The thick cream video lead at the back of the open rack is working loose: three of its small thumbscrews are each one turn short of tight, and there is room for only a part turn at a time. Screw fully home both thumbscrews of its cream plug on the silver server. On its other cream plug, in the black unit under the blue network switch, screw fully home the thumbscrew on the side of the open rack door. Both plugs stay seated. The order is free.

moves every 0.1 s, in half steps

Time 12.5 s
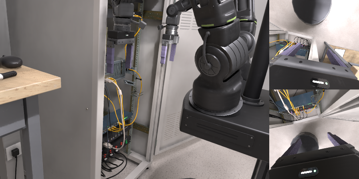C519 R552559548500600500554500584110e616452510 L490554459500600500446500416110e530452393

R501498498 L501498498500500500460
L504498506504494500460
L511498521511486500460
L519500540518478498500
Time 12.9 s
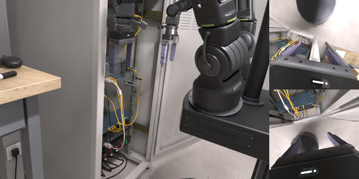C519 R552559548500600500554500584110e616452510 L491554461500600504450503413107e530452392

L525502557524470494460
L527506573529462492460
L528512586532458489460
L526516592532456485460
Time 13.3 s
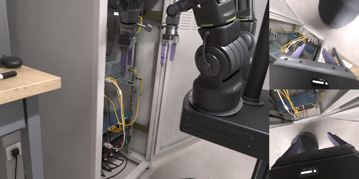C519 R552559548500600500554500584110e616452510 L497557480503596527481527406066e530452394

L524520593533454483460
L520522592533452483460
L516522590531452482460
L508526589529452481500
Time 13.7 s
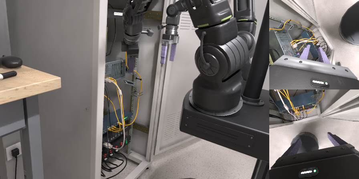C519 R552559548500600500554500584110e616452510 L501562501502587549520548414030e526454401

L502528587529452481500
L493532583528452483500
L486536578527450485500
L480540574527448487500
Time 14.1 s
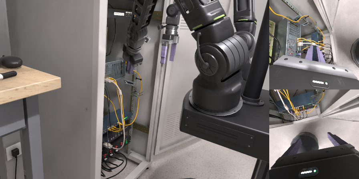C519 R552559548500600500554500584110e616452510 L499570519491576564555557440013e521459413

L473542569526448489500
L466546564526448493500
L462550558525446497500
L459552549525446501500
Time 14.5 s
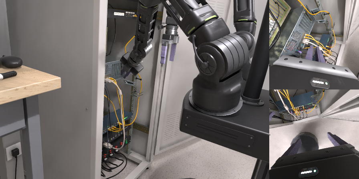C519 R552559548500600500554500584110e616452510 L491581533467565569576562478013e518470430

L456550541527448508500
L459546533524452516500
L468536526521458519500
L478524517518466520500
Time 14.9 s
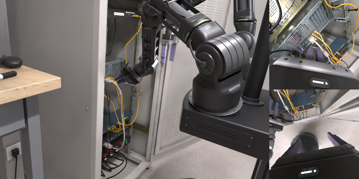C519 R552559548500600500554500584110e616452510 L483590541439548562570570514013e520486448

L487512510512476518500
L494504504508486512500
hold
L499500497
